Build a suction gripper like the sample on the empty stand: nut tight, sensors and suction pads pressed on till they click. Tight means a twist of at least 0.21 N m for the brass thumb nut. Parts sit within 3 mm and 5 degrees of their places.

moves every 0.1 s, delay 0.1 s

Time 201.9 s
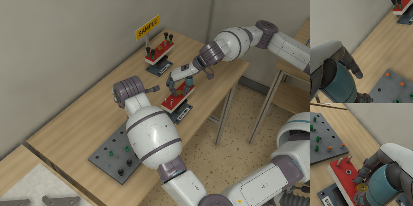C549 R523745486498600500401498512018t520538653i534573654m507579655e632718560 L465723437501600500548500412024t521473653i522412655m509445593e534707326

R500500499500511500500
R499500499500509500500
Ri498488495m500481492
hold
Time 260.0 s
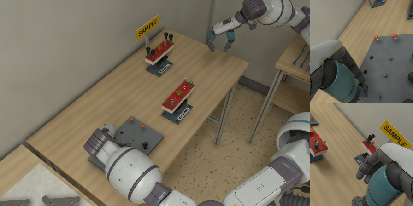C549 R574722539500600500402500519040t522527653i534588655m509589654e691715586 L450763424499600506512506401000t521457653i524427655m509445582e534715325

L527485545500510500500
L528486546500510499500e489492519
L528486545500509499500
L527486545500509499500
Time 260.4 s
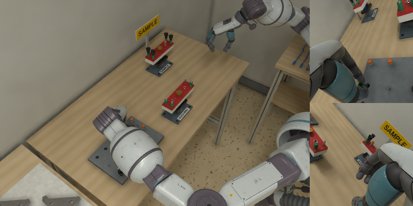C549 R574722539500600500402500519040t522527653i534588655m509589654e691715586 L461757444500600506497506400000t522457653i524427655m509445582e529711334

L527485546501510500500
L528486546501510500500
L530486543500510500500
L533485540500510499500
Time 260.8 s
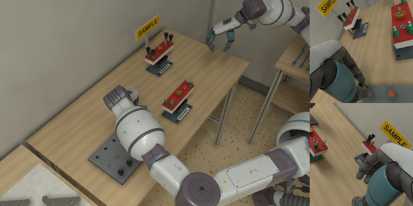C549 R574722539500600500402500519040t522527653i534588655m509589654e691715586 L473750463501600506483506402000t521457653i524427655m509445582e524704345

L537485536501510499500e493491521
L541485532501510499500e494495518
L543485529500510500500
L545485528500510500500
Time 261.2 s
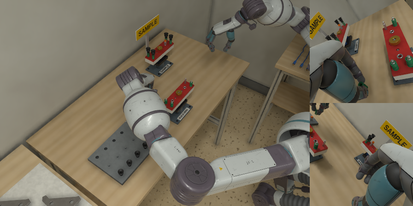C549 R574722539500600500402500519040t522527653i534588655m509589654e691715586 L490744479502600505468506405000t522457653i524427655m509445582e521700353

L546485527500510500500
L546485527500510499500
L545486527500509499500
L545486527501509499500
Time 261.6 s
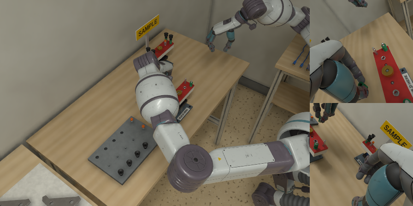C549 R574722539500600500402500519040t522527653i534588655m509589654e691715586 L509737491503600505454505411000t522457653i524427655m509445582e520694362

L544486526501510499500e497490523
L541488524500509499500e497491525
L531497518500507499500e497497519
L518505511500504500500
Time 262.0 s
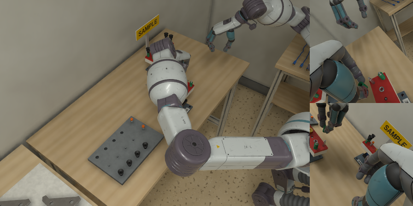C549 R574722539500600500402500519040t522527653i534588655m509589654e691715586 L528732502504600504443506418000t522457653i524427655m509445582e519690372

L507506505
hold
L500501499501500499500
hold
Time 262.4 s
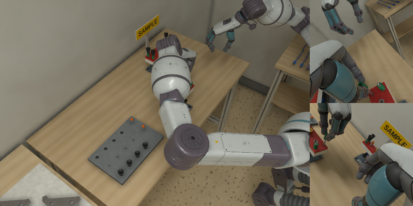C549 R573722539500600500402500519040t522527653i534588655m509589654e691715586 L531734504504600504441506419000t522457653i524427655m509445582e519691373

hold
hold
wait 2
L499500500
L499502501499500501500
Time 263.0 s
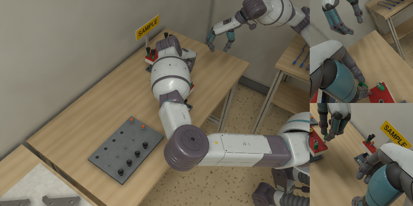C549 R574722539500600500402500519040t522527653i534588655m509589654e691715586 L531734504504600505441506419000t522457653i524427655m509445582e519691373

L499504501
L500505500
L500505500
L500505500
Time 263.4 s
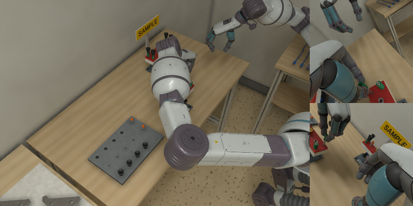C549 R574722539500600500402500519040t522527653i534588655m509589654e691715586 L530736504503600504441505419000t522457653i524427655m509445582e519691373

L500505500
L500506500
L500506500
L500505500
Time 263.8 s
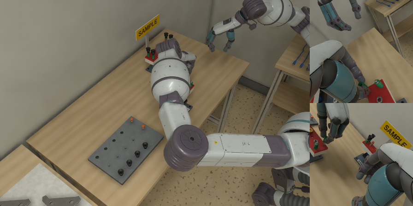C549 R574722539500600500402500519040t522527653i534588655m509589654e691715586 L531738504503600504441505419000t522457653i524427655m509445582e518692373

hold
L500501500
hold
hold
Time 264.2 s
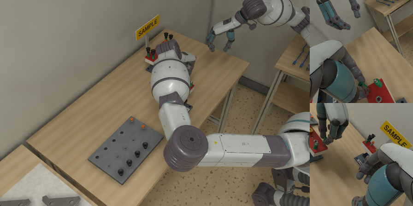C549 R574722539500600500402500519040t522527653i534588655m509589654e691715586 L531739504503600504441505419000t522457653i524427655m509445582e518692373

hold
hold
L500506500
L500513500
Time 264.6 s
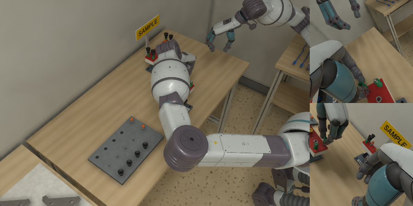C549 R574722539500600500402500519040t522527653i534588655m509589654e691715586 L531740504503600504441505419000t522457653i524427655m509445582e518693373

L499514500
L499511500
L500506500
hold
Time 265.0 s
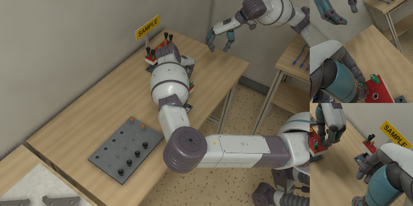C549 R574722539500600500402500519040t522527653i534588655m509589654e691715586 L530744504503600504441505419000t522457653i524427655m509445582e518694373

hold
Lt500498499i500503499
Lt500499500i500501500
Lt500501500i500499500
Li500499500
Lt500501500i500499500
L500500500t500501500i499498500
Lt500505500i499494500m500500501
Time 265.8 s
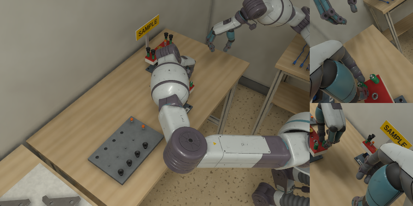C549 R574722539500600500402500519040t522527653i534588655m509589654e691715586 L530745504503600504441505419003t521458653i524425655m509445582e518694373

Lt500506500i499494500m500500503
hold
Lm500503506
Lm500502505
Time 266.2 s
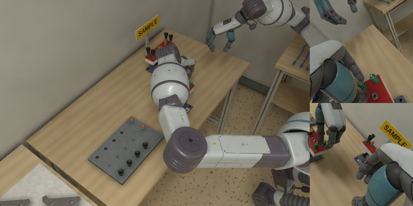C549 R574722539500600500402500519040t522527653i534588655m509589654e691715586 L530744504503600504441505419012t521464653i523419655m509445585e518694373

Lm500501505
hold
Lm500499503
hold
Lm500499502
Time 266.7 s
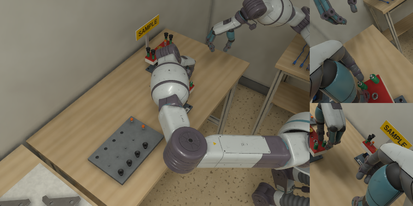C549 R574722539500600500402500519040t522527653i534588655m509589654e691715586 L530744504503600504441505419011t521464653i523419655m509446592e518694373

hold
hold
L500494500
L500485500
L494479497500498500500
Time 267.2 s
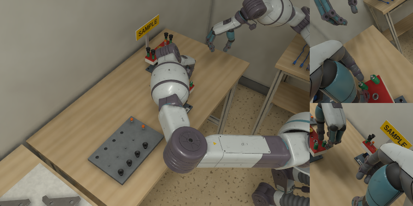C549 R573722539500600500402500519040t522527653i534588655m509589654e691715586 L530742504503600504441505419012t521464653i523419655m509446593e518693373

L484478493500493500500
L472487488500488500500
L464503485500485500500
L459515484501483500500
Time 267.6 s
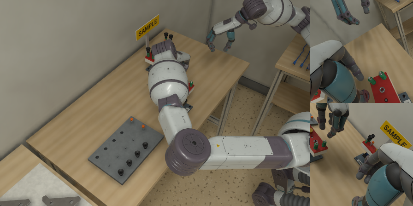C549 R574722539500600500402500519040t522527653i534588655m509589654e691715586 L520737499503600504454505411012t521464653i523419655m509446593e520692367

L457518484501482500500e503512476
L459518483500482500500e503512478
L460519481500482501500e504511478
L464518478501482501500
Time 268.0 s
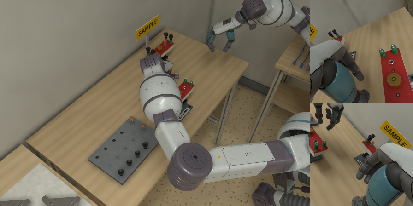C549 R574722539500600500402500519040t522527653i534588655m509589654e691715586 L502745492502600506480506402012t521464653i523419655m509446593e521697357

L469518472501482501500
L474517466500482501500
L478518461500482501500
L481517459500483501500
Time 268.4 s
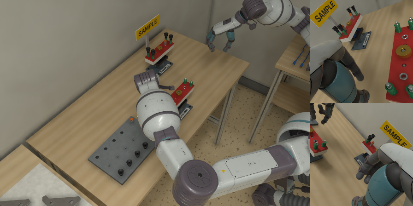C549 R574722539500600500402500519040t522527653i534588655m509589654e691715586 L490753478501600506506506400012t521464653i523419655m509446593e525702343

L483518458500483501500
L483517458500482501500
L484518459500483500500
L487517467500486500500
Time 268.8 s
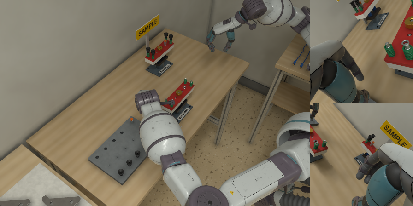C549 R574722539500600500402500519040t522527653i534588655m509589654e691715586 L483760460499600507532507405012t521464653i523419655m509446593e533711327

L491516478500491501500
L495512489499495501500
hold
hold
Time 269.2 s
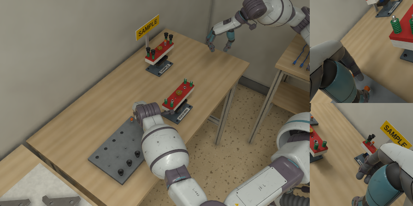C549 R574722539500600500402500519040t522527653i534588655m509589654e691715586 L481766453498600507540507409012t521464653i523419655m509446593e535714323

L500500500
hold
hold
hold
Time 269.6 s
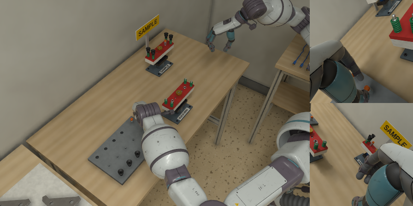C549 R574722539500600500402500519040t522527653i534588655m509589654e691715586 L481766453498600506540507409012t521464653i523419655m509446593e535714323

L500508501
L501516501501501500500
L501518501
L500514500
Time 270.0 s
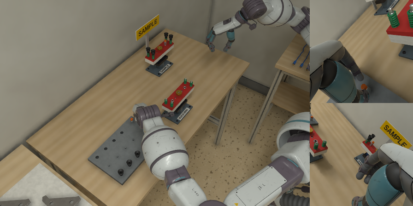C549 R574722539500600500402500519040t522527653i534588655m509589654e691715586 L481771454498600507539507408012t521464653i523419655m509446593e535715322

L500508500
hold
hold
hold
Lt500497500i500505500
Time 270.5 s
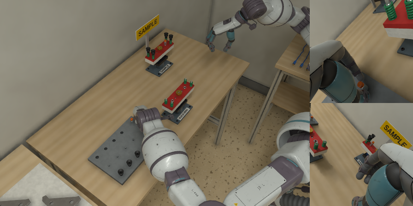C549 R574722539500600500402500519040t522527653i534588655m509589654e691715586 L481773454498600507539507408012t521464653i523419655m509446593e535715322

Lt500495500i501506500
Li501507500
Lt500496500i501507500
Lt500496500i501506500
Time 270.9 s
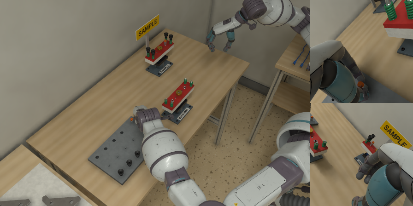C549 R574722539500600500402500519040t522527653i534588655m509589654e691715586 L481773454498600507539507408003t521460653i524426655m509446593e535715322

Lt500496500i501507500
Lt500498499i500504498
Lt501494498i501507497m500500498
Lt501490497i501510496m500501496
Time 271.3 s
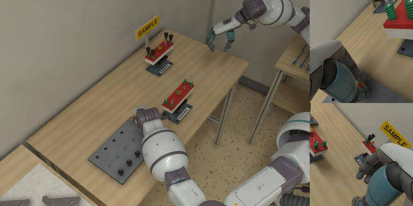C549 R574722539500600500402500519040t522527653i534588655m509589654e691715586 L481773454498600507539507408002t521459653i524429655m509446592e535715322

hold
Lm500500496
Li502510497m500500496
Lm500500496
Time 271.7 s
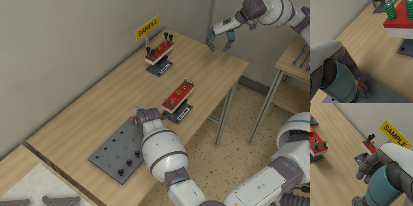C549 R574722539500600500402500519040t522527653i534588655m509589654e691715586 L481773454498600507539507408000t521459653i524430655m509446587e535715322

Lm500500496
hold
L500496500t502490497i501509497m500500496
L500491500
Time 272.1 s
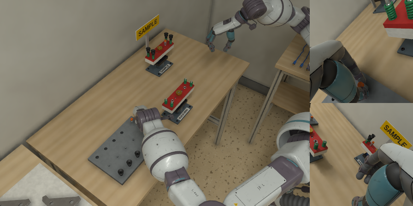C549 R574722539500600500402500519040t522527653i534588655m509589654e691715586 L481772454498600507539507408000t521459653i525430655m509446582e535715322

L500482500
L500473499m500499498
L501464500500499500500
L502456501e498494503
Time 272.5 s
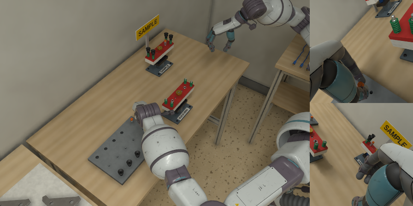C549 R574722539500600500402500519040t522527653i534588655m509589654e691715586 L481761454498600507540508409000t521458653i524429655m509446579e536714322

L508452505499496500500m500499499e497492505
L517456510499492499500
L526462516500489500500
L533469520500486500500
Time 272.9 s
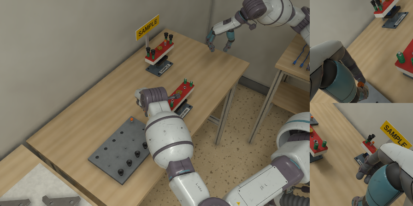C549 R574722539500600500402500519040t522527653i534588655m509589654e691715586 L487743458498600507549507413001t521458653i524429655m509445578e534709325

L537473523499484500500
L538475524499483500500
L539477524500483500500e491473525
L539478524500483500500e490472530
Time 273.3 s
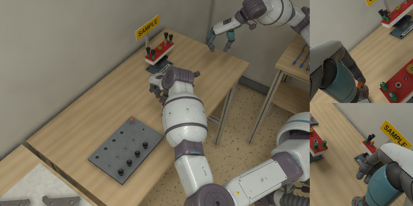C549 R574722539500600500402500519040t522527653i534588655m509589654e691715586 L504731468497600506569507428001t521458653i524429655m509445578e531699333

L534493520499485500500
L524516514499490501500
L512530508500495500500
L504529503
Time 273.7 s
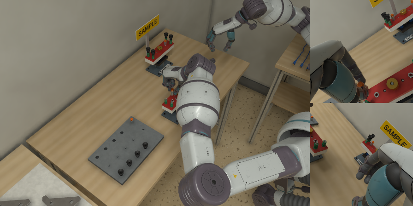C549 R574722539500600500402500519040t522527653i534588655m509589654e691715586 L515735474495600504580506440001t521458653i524429655m509445578e528693341

L500519500
L500508499500500500500
hold
hold
